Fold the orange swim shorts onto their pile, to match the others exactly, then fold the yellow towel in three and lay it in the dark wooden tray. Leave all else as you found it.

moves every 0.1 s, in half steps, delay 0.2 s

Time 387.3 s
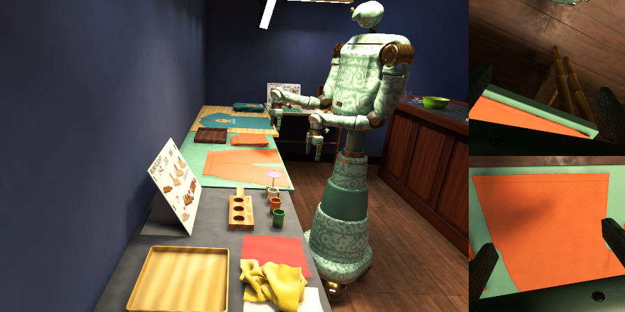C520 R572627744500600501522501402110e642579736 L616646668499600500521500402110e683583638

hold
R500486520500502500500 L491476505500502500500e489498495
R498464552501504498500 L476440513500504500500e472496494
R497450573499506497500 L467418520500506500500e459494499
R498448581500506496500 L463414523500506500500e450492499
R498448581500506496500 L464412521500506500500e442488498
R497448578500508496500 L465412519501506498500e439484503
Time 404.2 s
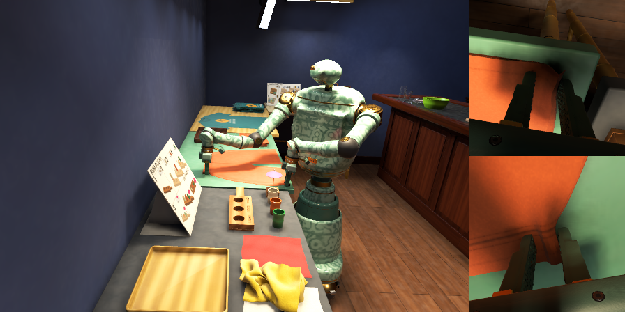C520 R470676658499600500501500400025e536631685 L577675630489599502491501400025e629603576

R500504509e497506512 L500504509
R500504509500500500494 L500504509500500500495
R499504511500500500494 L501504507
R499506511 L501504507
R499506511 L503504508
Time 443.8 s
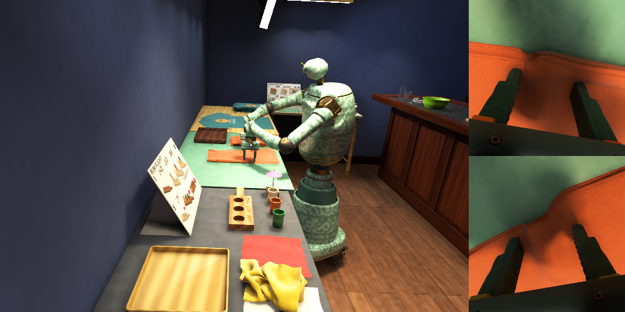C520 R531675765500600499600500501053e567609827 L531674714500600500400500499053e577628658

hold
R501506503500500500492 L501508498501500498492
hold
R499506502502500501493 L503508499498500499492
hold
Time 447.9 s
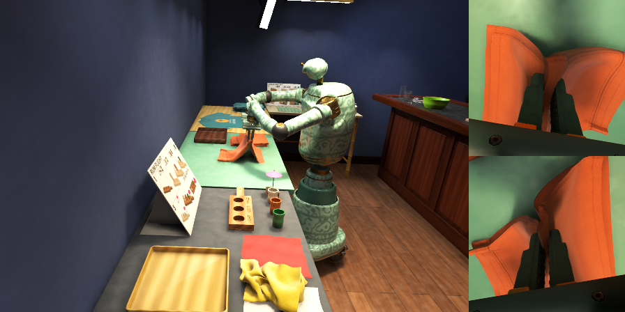C520 R530641765495600500600505501007e563589831 L530641714495600500400495499009e566608653

hold
hold
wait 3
R493480501500500504500 L494478499500500504500e497494503
R485460500499500506500 L485460500500500509500
R483450499500500509500 L483452499498500508500
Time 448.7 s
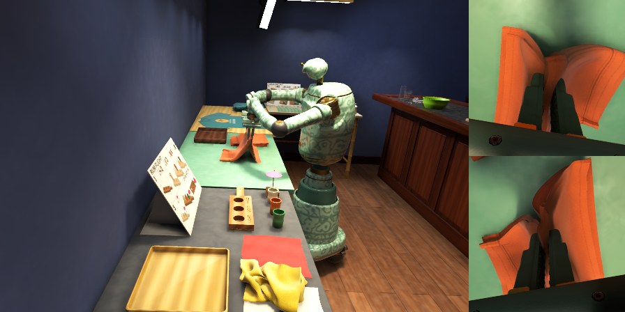C520 R530639765495600500600505501007e563586831 L530639714496600500400496499009e565604653

R485452500500500509500 L483452499498500508500
R484452501500500509500 L483452499500500509500
R482452501499500506500 L482454501500500509500
R483452499499500506500 L483454499498500508500
R482454501500500509500 L483452499498500508500
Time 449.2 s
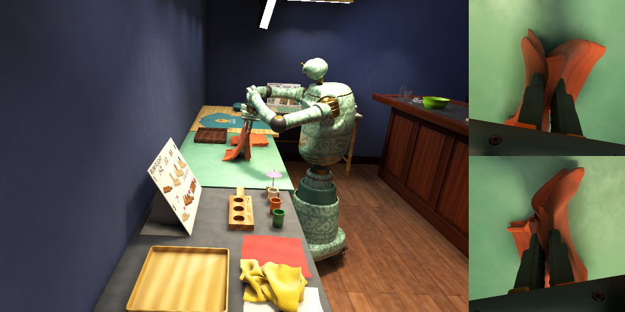C520 R525627765487599500599513501007e562579831 L525627714488599500401488499009e563597653

R479454502501500512500e498484495 L478452499500500509500
R476454500501500512500 L474456499499500511500
R474456499499500511500 L471458500499500513500
R473454501499500513500 L471456500500500513500e496472505
R473454501500500513500 L474454499500500513500
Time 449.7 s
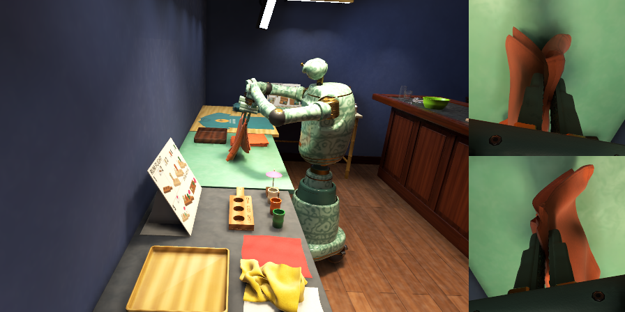C520 R519615765479598500598521501007e562574829 L519615714480598499402480499009e561589654

R473456501500500513500 L474456499499500513500
R474456499500500513500 L472456498499500511500
R476458500499500511500 L474460499499500511500
R485472500 L485472500
R496488500500500504500 L496490498500500504500
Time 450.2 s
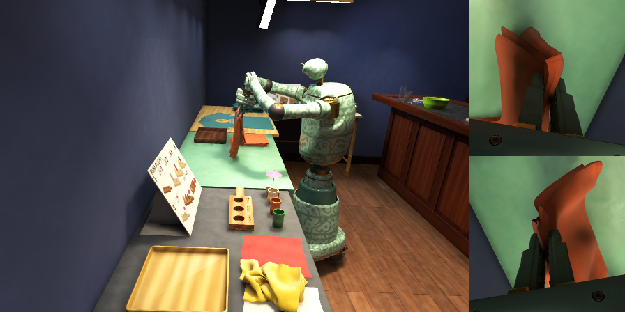C520 R512604765469595500595531501006e562569827 L511603714470595499405470499009e560582656

hold
hold
L502498501
hold
hold
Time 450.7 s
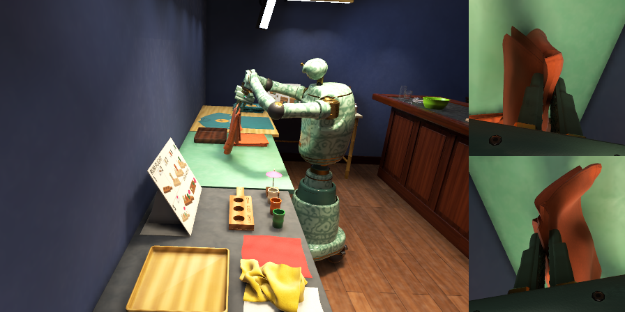C520 R509600765466594499594534501006e562567827 L509600713466594500406466499009e559581657

hold
hold
hold
hold
R502498501
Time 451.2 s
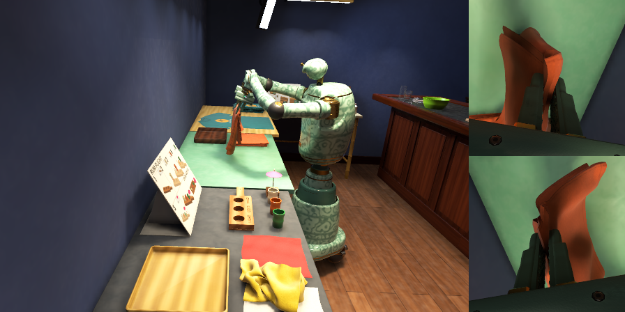C520 R509600765466594499594534501006e562567827 L509600714466594499406466499009e559581657

hold
hold
hold
hold
hold
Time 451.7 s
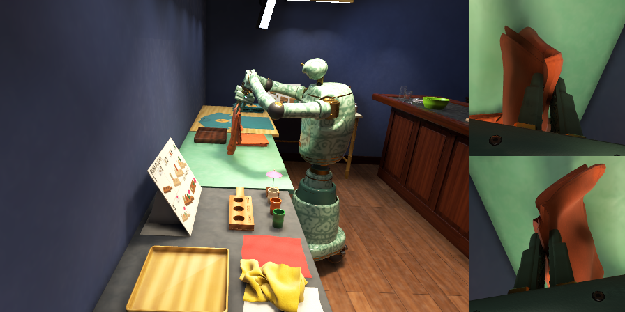C520 R509600765466594499594534501006e562567827 L509600714466594499406466499009e559581657

hold
R502498501
hold
hold
hold
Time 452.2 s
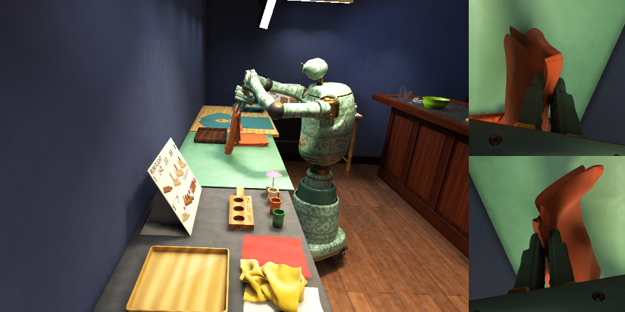C520 R509600765466594499594534501006e562567827 L509600714466594499406466499009e559581657

hold
hold
hold
hold
hold
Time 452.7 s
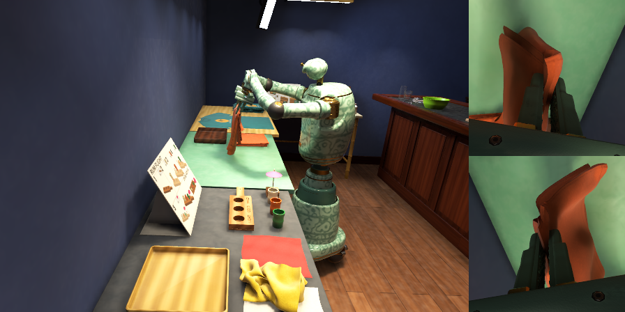C520 R509600765466594499594534501006e562567827 L509600714466594499406466499009e559581657

hold
hold
hold
hold
hold
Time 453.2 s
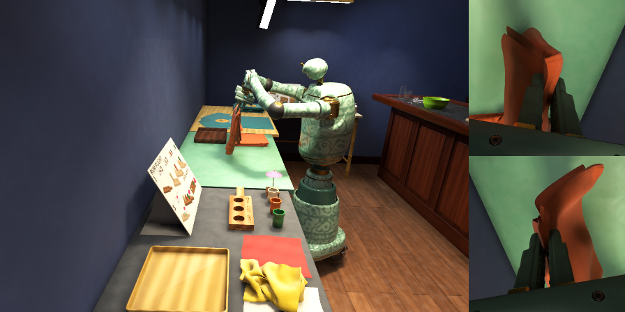C520 R509600765466594499594534501006e562567827 L509600714466594499406466499009e559581657

hold
hold
hold
hold
hold
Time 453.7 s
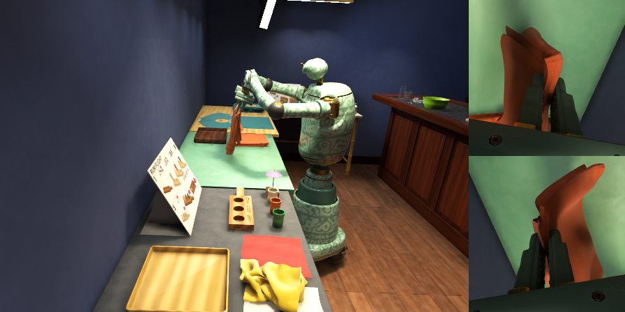C520 R509600765466594499594534501006e562567827 L509600714466594499406466499009e559581657

R494484499500500509500 L494484499500500509500
R487470500500500520500 L485470500500500520500
R484464501500500524500 L483464499500500524500
R482464501500500524500 L485464500500500524500e499512506
R482464501500500524500 L483466499498500523500e500512504
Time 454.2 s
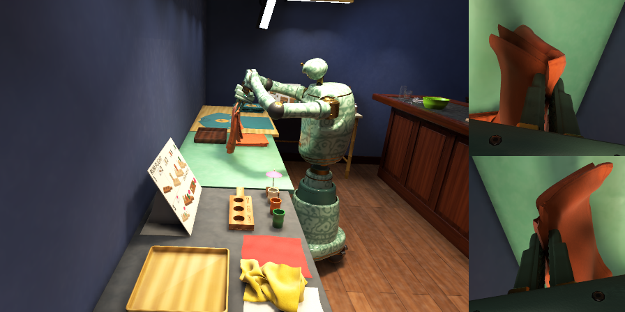C520 R508597765459591499591541501006e562567827 L507597713460592500408460499006e559581657

R485468500501500522500 L483470499499500522500
R491480500500500513500 L489478499500500515500
hold
hold
hold
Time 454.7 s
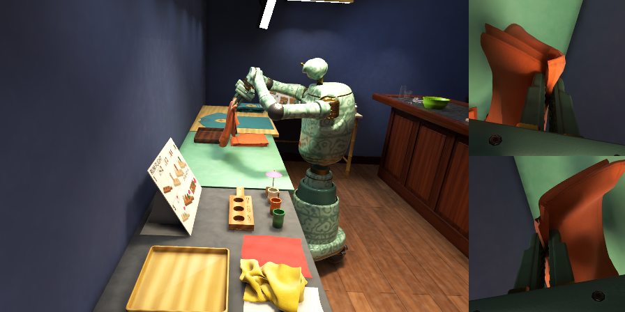C520 R503590765443582499582557501006e563566828 L503589714443582500418443499006e559583658

hold
hold
hold
B499496500
L503498499 B497490501
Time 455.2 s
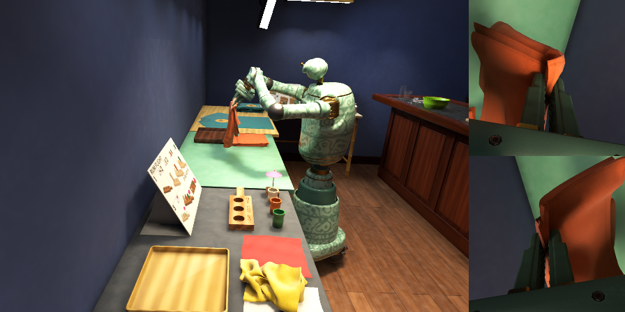C520 R503589765443582499582557501006e563566828 L503589714443582500418443499006e559583658

B495485502
B493479502
B491473503
B490468504
R503496503 B489463504
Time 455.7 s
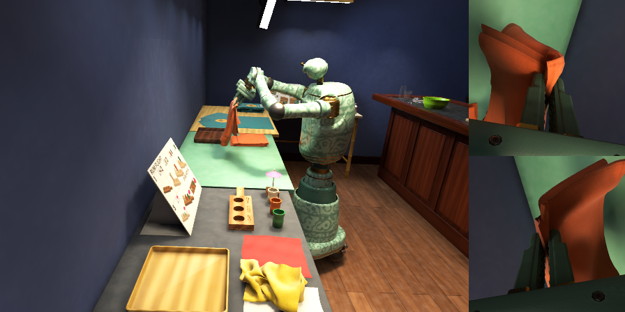C520 R505590770443582499582557501006e564566834 L505589719443582499418443499006e562583664

B487459504
B485456505
B485453505
B484450505
B484448506
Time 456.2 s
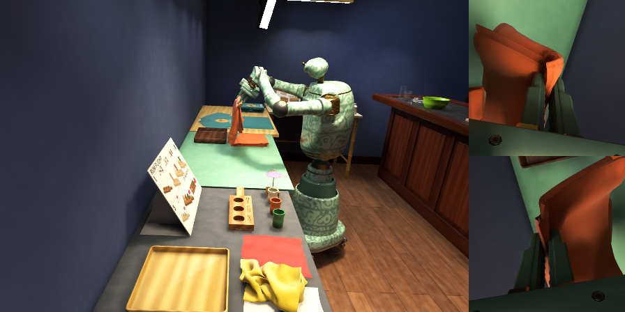C520 R511589789443582498582557503006e569566854 L512589737443582498418443497006e569583683

B483447506
B483447506
B483447506
B484449506
B485451505
